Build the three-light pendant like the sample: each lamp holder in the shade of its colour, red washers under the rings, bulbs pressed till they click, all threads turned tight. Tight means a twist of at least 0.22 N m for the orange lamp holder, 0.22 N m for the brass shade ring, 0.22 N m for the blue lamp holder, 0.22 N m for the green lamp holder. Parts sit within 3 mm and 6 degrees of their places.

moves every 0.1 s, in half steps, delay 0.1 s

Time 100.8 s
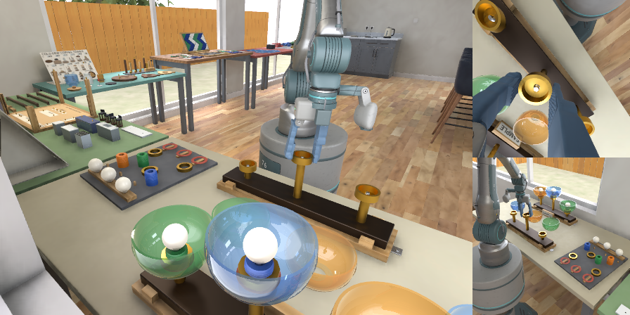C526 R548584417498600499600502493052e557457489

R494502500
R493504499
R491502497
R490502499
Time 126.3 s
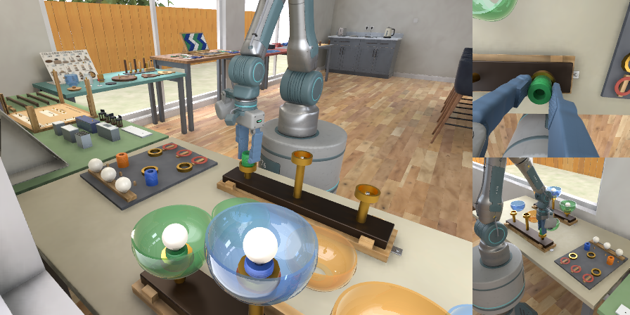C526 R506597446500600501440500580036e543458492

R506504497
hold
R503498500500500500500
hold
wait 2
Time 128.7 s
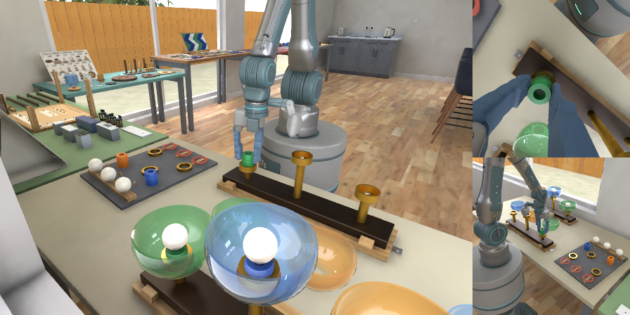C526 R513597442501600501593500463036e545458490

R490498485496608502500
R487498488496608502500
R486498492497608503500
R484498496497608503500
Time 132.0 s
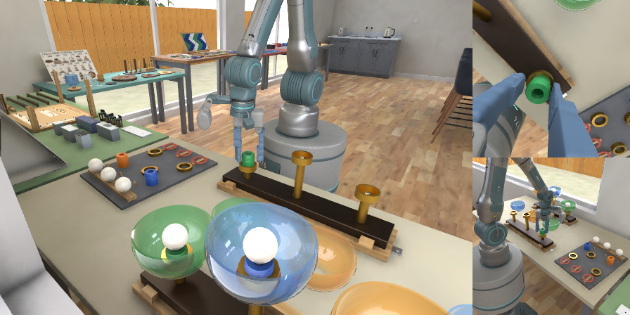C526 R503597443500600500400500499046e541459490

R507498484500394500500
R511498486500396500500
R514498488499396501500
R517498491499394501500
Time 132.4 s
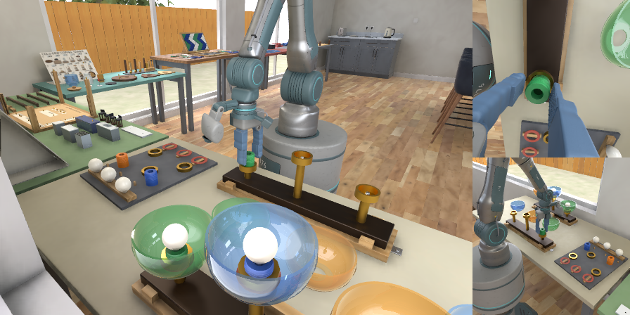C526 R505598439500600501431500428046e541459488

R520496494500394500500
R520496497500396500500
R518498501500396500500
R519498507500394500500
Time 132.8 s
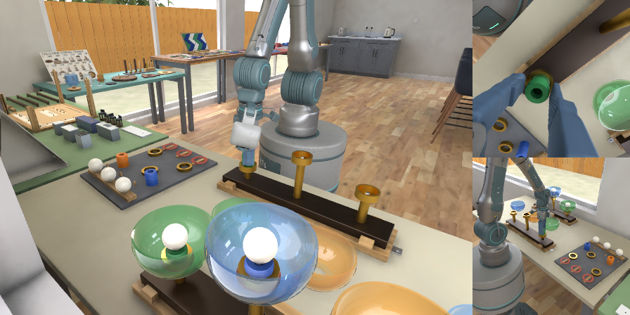C526 R509597437499600500504500400046e542459488

R519498510500394500500
R516498512500396500500
R516498515501396499500
R512498517501394499500
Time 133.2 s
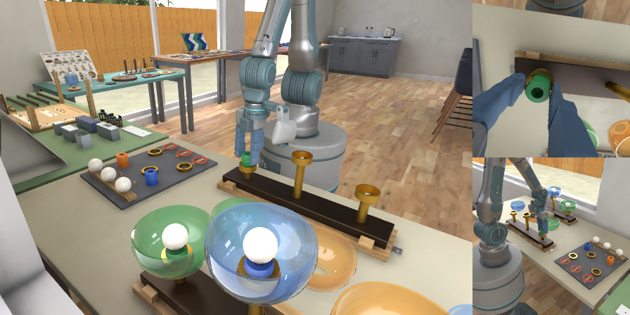C526 R512597439500600500574500433046e544458489

R509498520500394500500
R505498521500396500500
R500498523501396501500
R495498520501394501500
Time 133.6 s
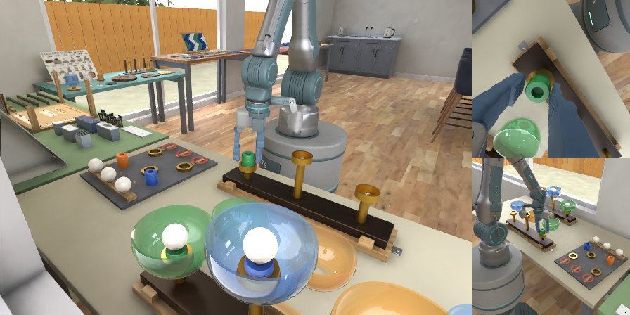C526 R514597443500600500600500507046e545458492

R493498519500394500500
R492498517500396500500
R488498516501396501500
R485498513501394501500
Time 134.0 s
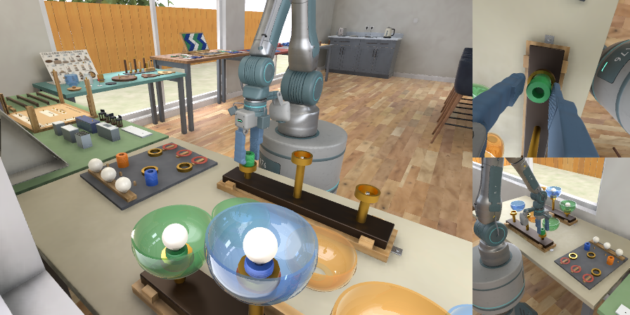C526 R512598447500600500565500576046e545457494

R483498509501396501500
R485496505501410501500
R489496500500430500500
R494498497499460501500
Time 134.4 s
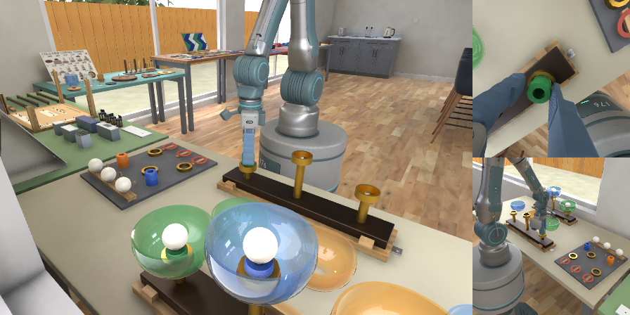C526 R508597448500600500498500600046e544457494

hold
hold
R500498500500500500481
hold
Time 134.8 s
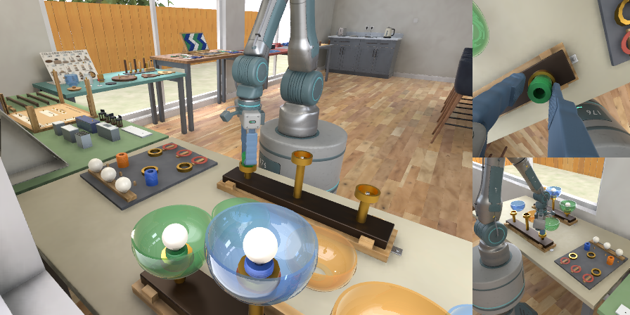C526 R508597448500600500487500599046e544457493

hold
hold
R501498501499504501500
R504498501499522501500
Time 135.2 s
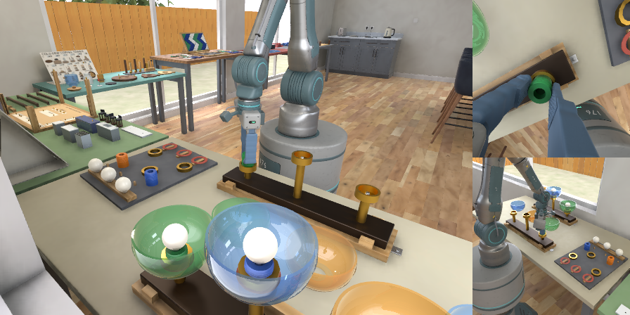C526 R508597447500600500486500599036e544457493

R508498500500544500500
R513498498500572500500
R515498495497594500500
R515498493497602500500
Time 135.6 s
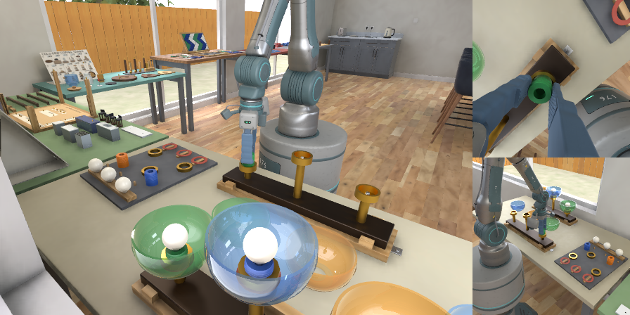C526 R510597447500600501528500596036e544457493

R515498490499604499500
R512498487497606500500
R511498486497606500500
R508498483497606500500
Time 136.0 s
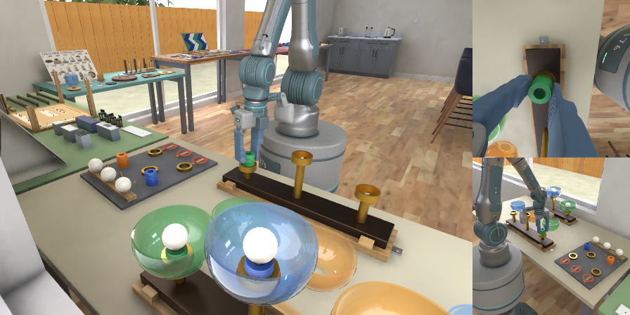C526 R513597445500600501588500547036e545457493

R505498483497604500500
R501498482497604500500
R497498483497606500500
R494498483496606502500
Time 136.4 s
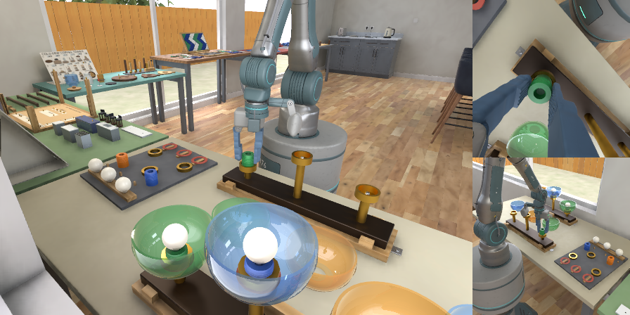C526 R513598442500600501595500470036e545458491

R491498486496606502500
R490498487499604501500
R487498490499604501500
R486498495499606501500
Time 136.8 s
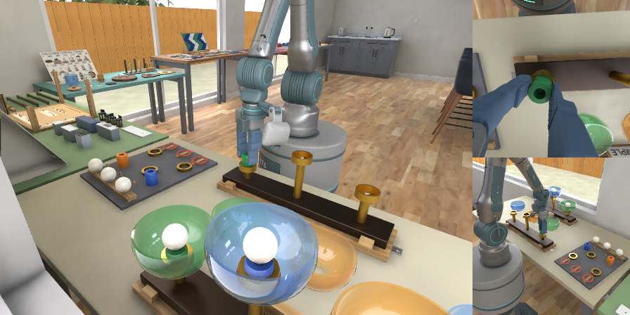C526 R511598439501600501546501411036e543459488

R484498496499606501500
R484498499499606501500
R486498503499606501500
R486498506499606501500
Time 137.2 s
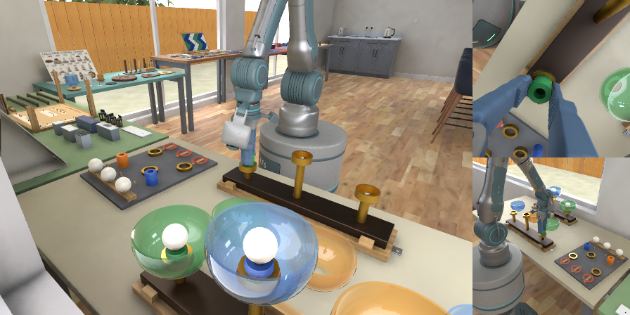C526 R507598439501600501468501405036e541459488

R487498510499606501500
R490498513499606501500
R493498513499606501500
R496498516499606501500
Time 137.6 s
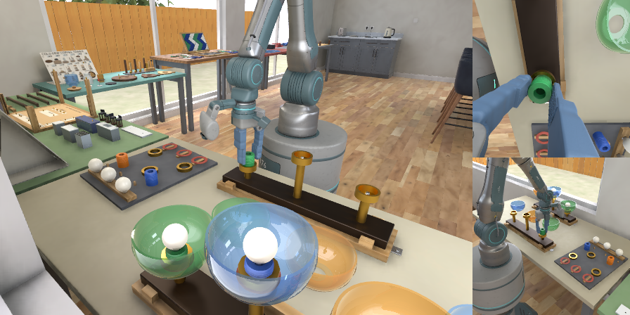C526 R504598441501600500410501457036e541459488

R499498516500604500500
R502498513500590500500
R503498511500570500500
R503498506500540500500
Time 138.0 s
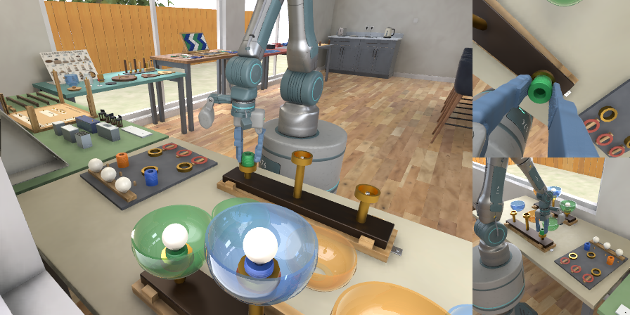C526 R504598444500600500404500527036e541459490

R501498501500516500500
hold
hold
R501498501
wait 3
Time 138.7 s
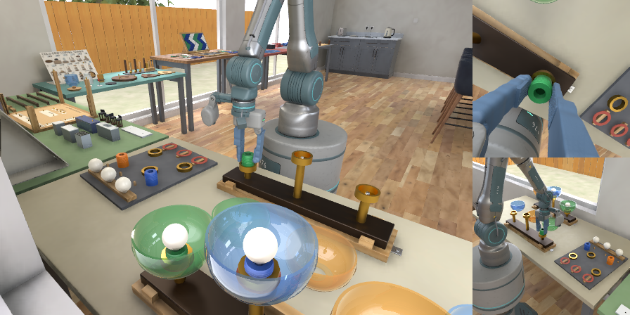C526 R504598445500600500408500539036e541458491

R501498501500500500510
hold
hold
hold
hold
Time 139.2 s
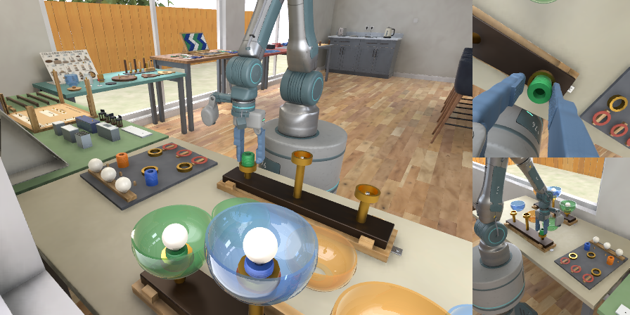C526 R504598445500600500408500539046e541458491

R499498501
R499498501500494500500
R497498497500472500500
R497498492499448501500
R498498487499422501500
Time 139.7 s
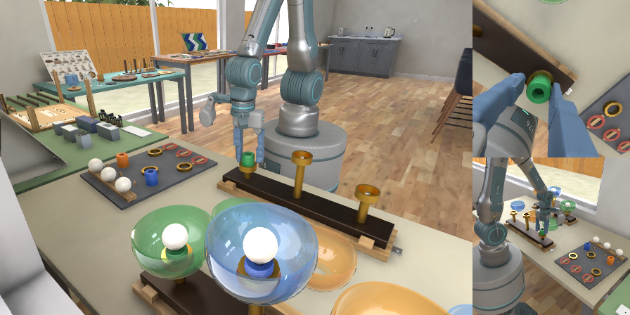C526 R504598444500600500403500525046e541459490

R503498486501404501500
R505498483501396501500
R508496483500394500500
R512496487500394500500
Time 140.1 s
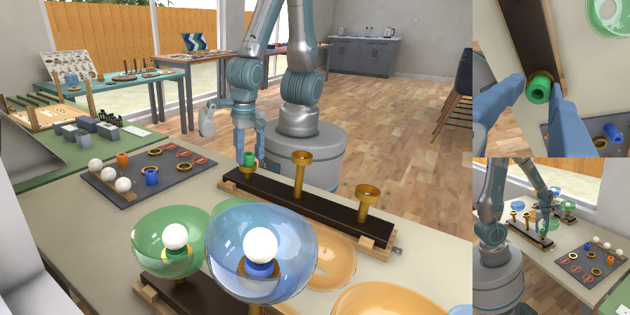C526 R504598440500600501411500454046e540459488

R515498490500396500500
R515498493500396500500
R518498495499394499500
R520498500499394499500
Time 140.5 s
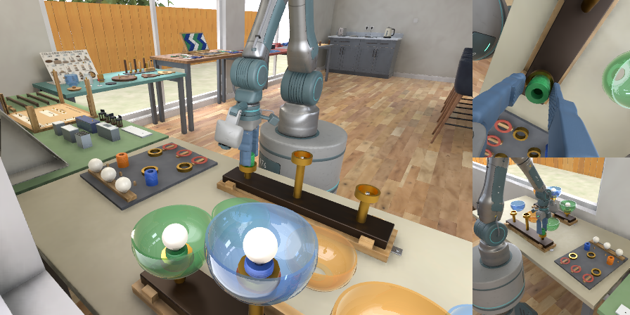C526 R507598438500600501471501404046e541459487

R520498502500396500500
R520498505500396500500
R519498510500394500500
R514498514500394500500
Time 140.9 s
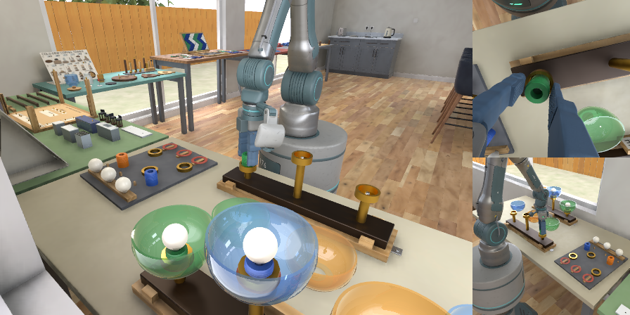C526 R511598438500600500548500412046e543459488

R514498517500396500500
R510498518500396500500
R506496520500394500500
R502498521500394500500
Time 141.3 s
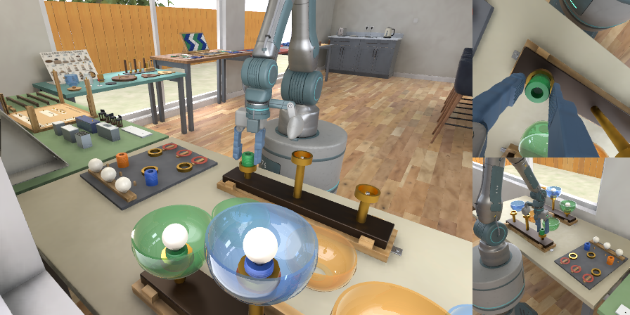C526 R514598441500600500596500473046e545458490

R499498521501396501500
R496498521501396501500
R493498519501394501500
R489498517501394501500
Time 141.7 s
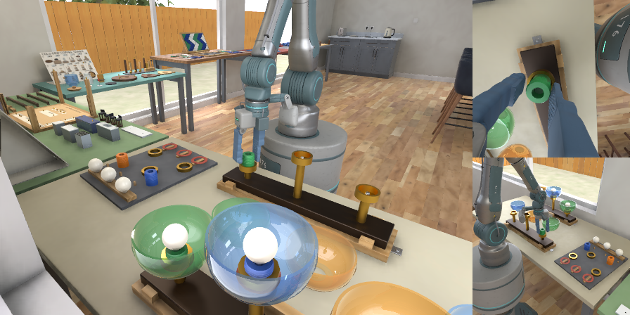C526 R513598445500600500586500550046e546457493

R486498514501396501500
R485498510501396501500
R485498507501398501500
R486496503501416501500
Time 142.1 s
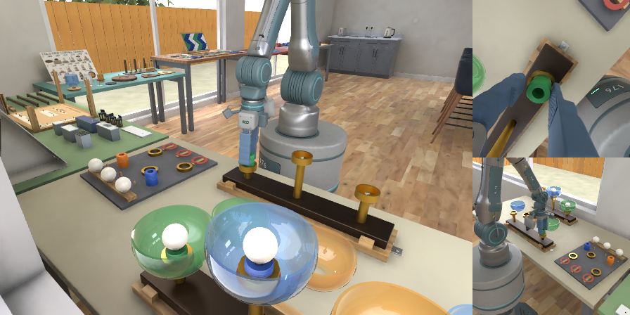C526 R510598448500600500525500597046e545457494

R490496499500440500500
R496498499500468500500
hold
hold
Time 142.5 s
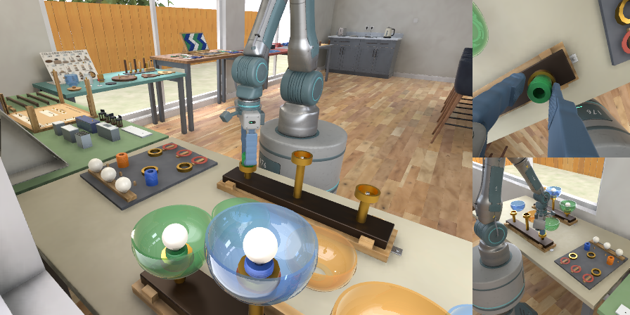C526 R508598448500600500487500599046e544457493

R501498501499502501482
hold
R501498501500500500500
hold
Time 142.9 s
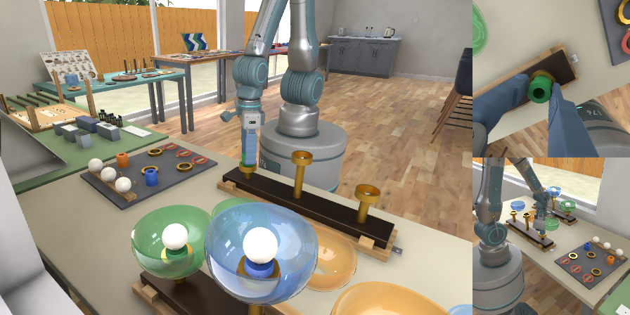C526 R508598448500600500487500599037e544457493

R501498501
hold
R501498501500506500500
R504498501500528500500
R510498501500552500500
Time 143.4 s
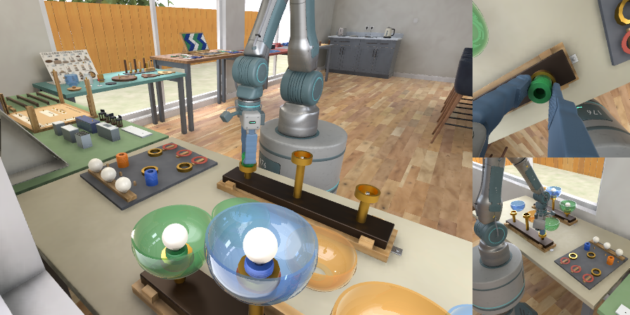C526 R508598447500600500489500599036e544457493

R513498498500578500500
R515498495499596499500
R515498493499604499500
R514498491499606499500
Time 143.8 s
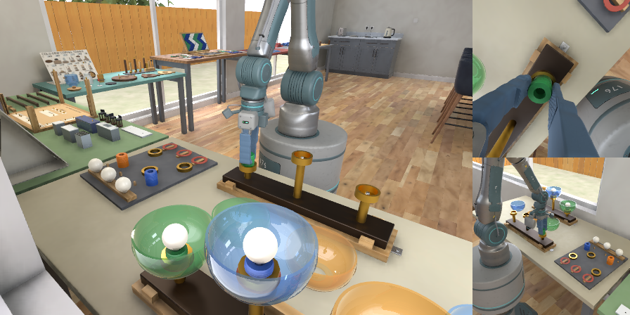C526 R511598447499600500542500591036e545457493

R512498487497606500500
R510498487497604500500
R507498484497604500500
R504498484497606500500
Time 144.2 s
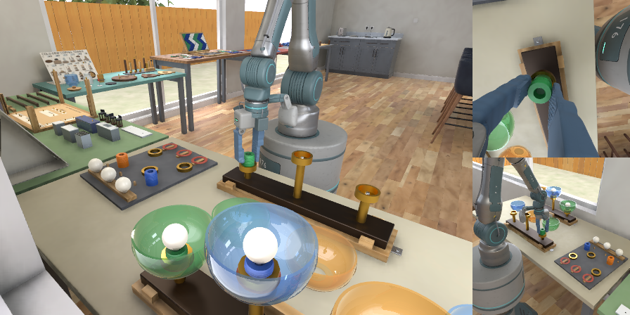C526 R513598444500600501594500533036e545458492

R500498483497606500500
R497498486496604502500
R494498486496604502500
R490498487497606500500
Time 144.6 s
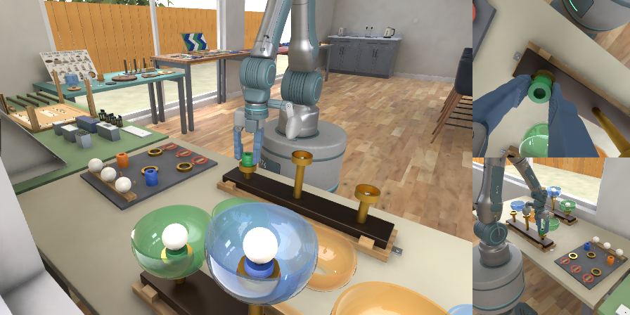C526 R513598441500600501589500455036e544458490

R490498490497606500500
R487498493499606501500
R484498496499606501500
R484498499497606503500
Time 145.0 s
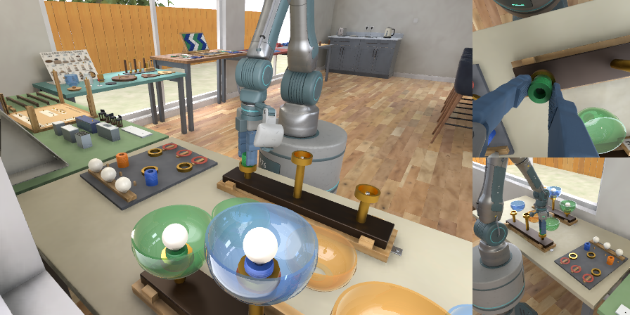C526 R510598439500600501530501405036e543459488

R486498503499604501500
R486498506499604501500
R486498509499606501500
R489498512499606501500
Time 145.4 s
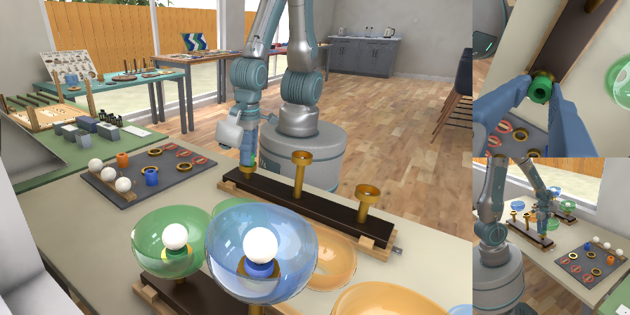C526 R506598439500600501453501412036e541459487

R492498514499606501500
R493498516499606501500
R498498517499606501500
R500498517499602501500
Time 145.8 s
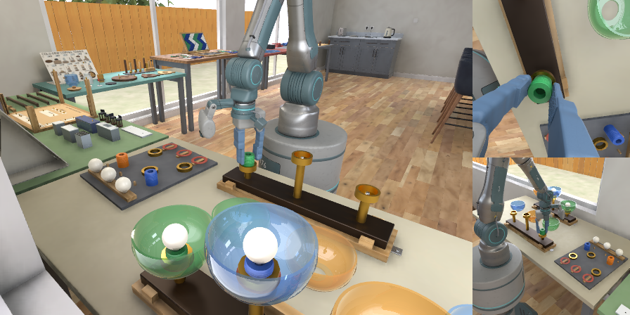C526 R504598442501600500404501472036e540459489

R503498514499584501500
R503498508499560501500
R503498506501532501500
hold
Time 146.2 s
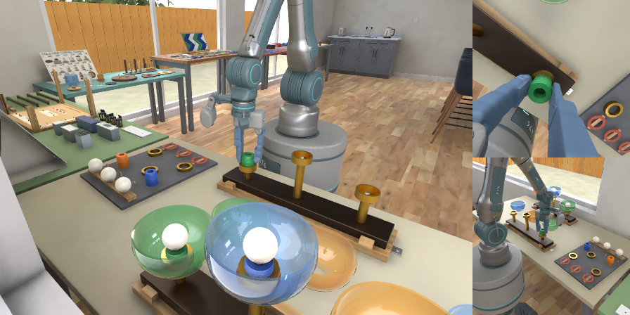C526 R504598445500600500406500534036e541459491

hold
R500498500501500501510
hold
hold
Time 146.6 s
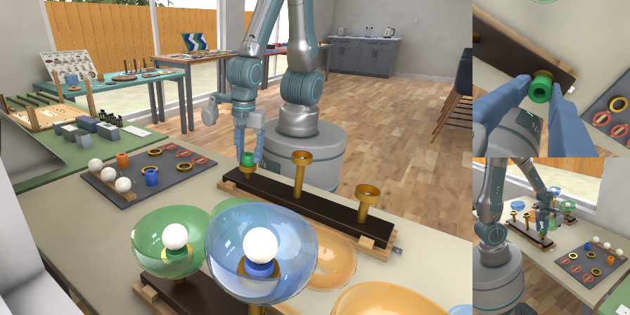C526 R504598445500600500408500538037e541459491

hold
hold
hold
R500498503
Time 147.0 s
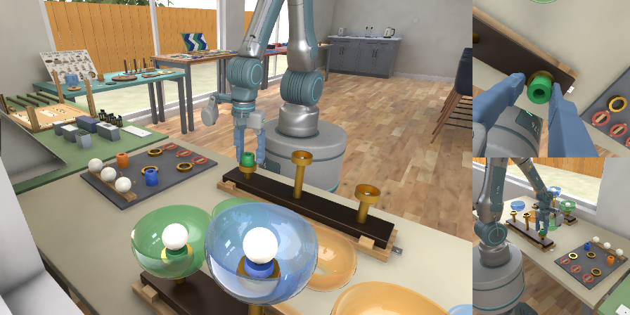C526 R504598444500600501408500538046e541459490

R499498501500484500500
R497498497500460500500
R497498492500434500500
R500498486500412500500
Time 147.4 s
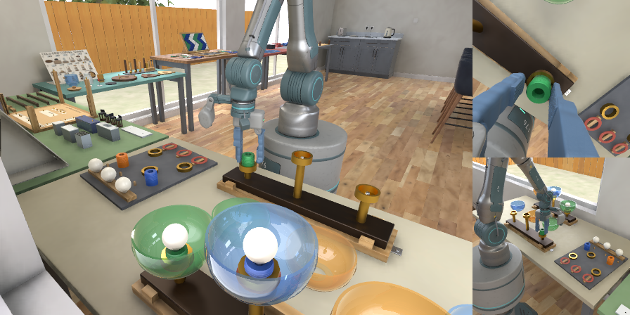C526 R503598444500600501402500518046e541459490

R502498483500398500500
R505498483499394501500
R510498484499396501500
R515496487500396500500
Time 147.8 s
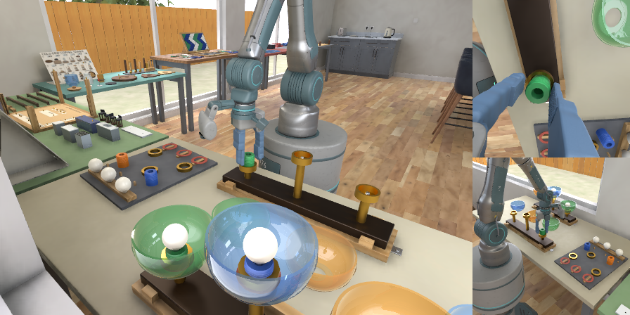C526 R504598440499600500416500445046e540459488

R517496491500394500500
R517498494500394500500
R520498497500396500500
R520498500500396500500
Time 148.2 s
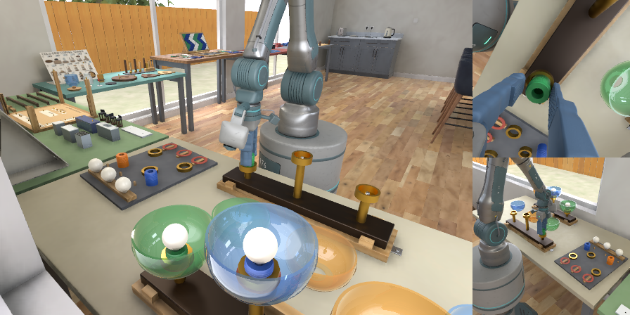C526 R508598438499600500481500402046e541459487

R520498505500394500500
R519498510500394500500
R517498511500396500500
R514498514501396499500
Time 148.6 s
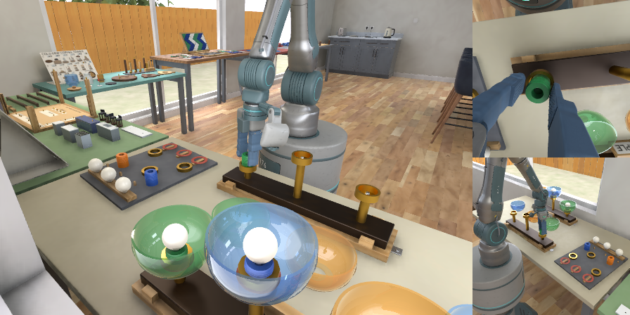C526 R512598438499600500557500418046e543459488

R512498517501394499500
R509498520500394500500
R506498523501396501500
R502498521501396501500
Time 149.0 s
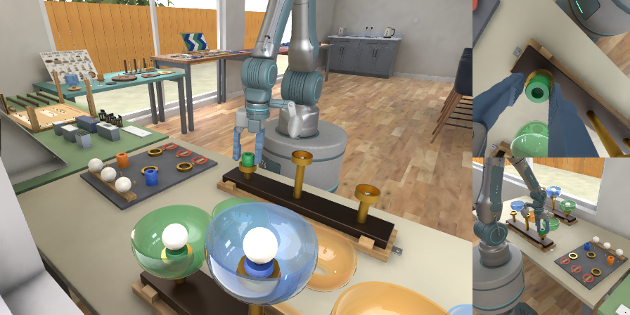C526 R514598442500600500599500483046e545458490

R498498520500394500500
R493498521500394500500
R490496519501396501500
R488496516501396501500
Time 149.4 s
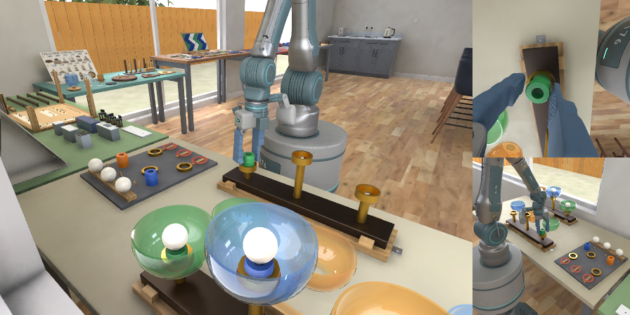C526 R513598446500600499581500559046e545457493

R486498512501394501500
R483498509501394501500
R485498505501408501500
R489498500501428501500
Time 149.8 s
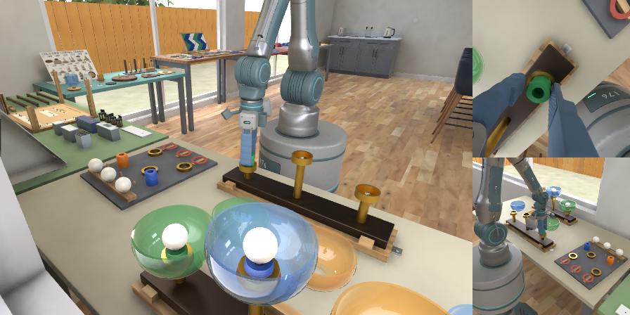C526 R509598448500600500515500599046e544457494

R493498499501454501500
R497498500500480500500
hold
hold
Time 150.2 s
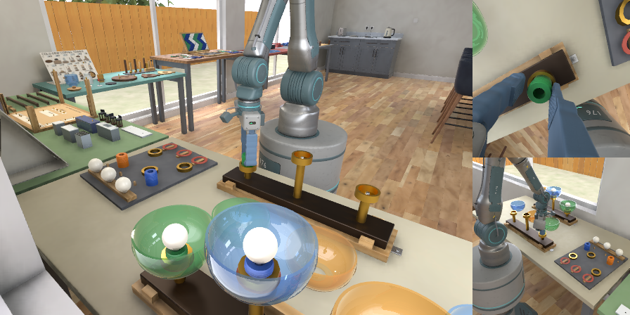C526 R508598448500600500486500599046e543458493

R501498501499502501481
hold
R501498501500500500500
hold
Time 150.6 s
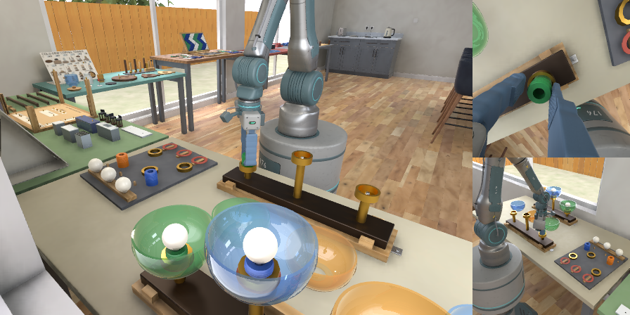C526 R508598448500600500487500599039e544458493

hold
hold
hold
R503498503500516500500
R507498501500540500500
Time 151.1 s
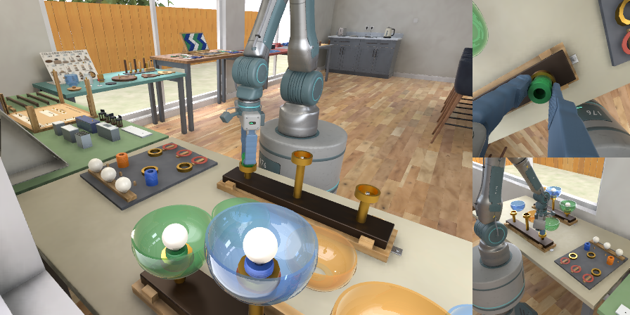C526 R508598447500600500487500599036e543458493

R511498500499566501500
R516498498497588500500
R515498495497600500500
R515498493497604500500
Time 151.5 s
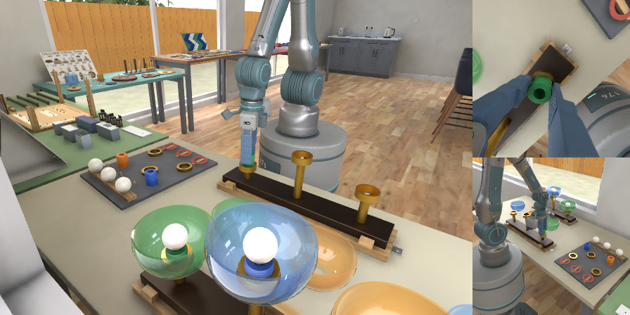C526 R510598447499600501533500594036e544457493

R514498488497606500500
R511498486497606500500
R508498486497606500500
R504498484496604502500
